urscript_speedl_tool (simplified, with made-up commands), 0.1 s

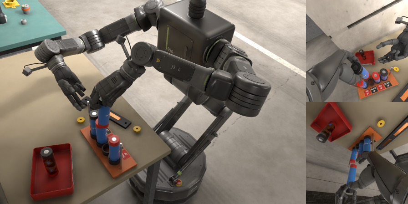R -218 684 697, 61 -7 -79, 22 97 8, 74, tips 15 2 124, 23 92 125, 7 91 126, -10 40 66, -21 40 59. L -110 624 635, -18 97 18, 78 3 62, 32, tips 14 -22 124, 23 -68 125, 6 -70 125, -10 -43 56, -22 -42 51. Base. Camera 925, 6 69 72, 100 -9 0

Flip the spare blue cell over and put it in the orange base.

right: speedl(in_tool([-0.018, 0.054, -0.070, -0.50, -0.04, -1.12]), a=5)
right: rq_move(57)
right: set_thumb([0.000, 0.000, 0.000])
right: set_index([0.000, 0.000, 0.000])
right: set_middle([0.000, 0.000, 0.000])
right: set_ring([0.000, 0.000, 0.000])
right: set_little([0.000, 0.000, 0.000])
left: speedl(in_tool([-0.010, 0.012, 0.051, -0.04, -0.05, 0.09]), a=5)
left: rq_move(211)
left: set_thumb([0.000, 0.000, 0.000])
left: set_index([0.000, 0.000, 0.000])
left: set_middle([0.000, 0.000, 0.000])
left: set_ring([0.000, 0.000, 0.000])
left: set_little([0.000, 0.000, 0.000])
set_base([0.000, 0.000, 0.00])
